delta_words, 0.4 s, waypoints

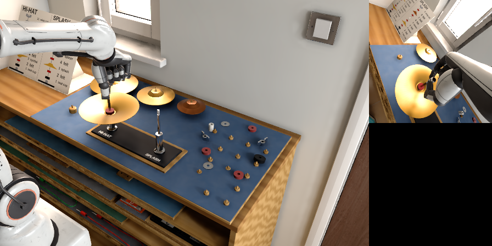R -238 584 988, 0 100 3, 0 -3 100, 3, tips 25 49 154, 26 82 156, 9 64 89, -14 60 80, -31 59 72. Base. Camera 752, 1 58 82, 100 -2 0

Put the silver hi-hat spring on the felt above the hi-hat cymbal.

R down 8 tipaway 0 close 2t501505498i501495498m500500500r500500500l501500500 B500501500
